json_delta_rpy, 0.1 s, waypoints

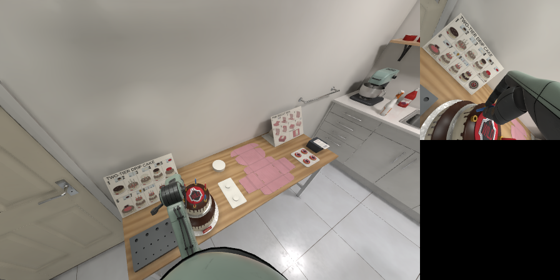R 463 262 1089, 17 -19 -97, 75 66 0, 0, tips 19 44 149, 22 66 151, 8 53 81, -13 50 72. Base. Head 13 42. Camera 111 19 1816, 72 17 -67, 22 -97 0

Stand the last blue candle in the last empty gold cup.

{"arm": {"position": {"x": -0.5, "y": -6.5, "z": -2.2}, "rotation": {"roll": 0.2, "pitch": 0.0, "yaw": -0.1}, "thumb": {"thumb_x": 0.2, "thumb_y": 4.2, "thumb_z": -1.1}, "index": {"index_x": 1.3, "index_y": -4.7, "index_z": -1.0}, "middle": {"middle_x": 0.0, "middle_y": 0.0, "middle_z": -0.1}, "ring": {"ring_x": 0.0, "ring_y": 0.0, "ring_z": -0.1}}, "base": {"forward": 0.6, "left": 0.0, "turn_left": 0.0}, "head": {"pan": -0.8, "tilt": 0.3}}
